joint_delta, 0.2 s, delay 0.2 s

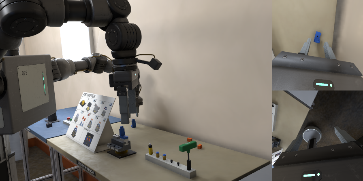R joints 125 30 -117 88 -84 30 142, 561 -293 332, 0 0 -100, 0 -100 0, 110. L joints 105 70 -135 61 -69 8 -157, 385 759 84, -11 19 -98, 86 51 0, 44. Torso joints 764. Base. Camera 704 -1038 500, -16 98 -14, 99 15 -7

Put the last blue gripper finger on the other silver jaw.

R500499499501502500502500 L470509520506523487461500 T501 B500500500
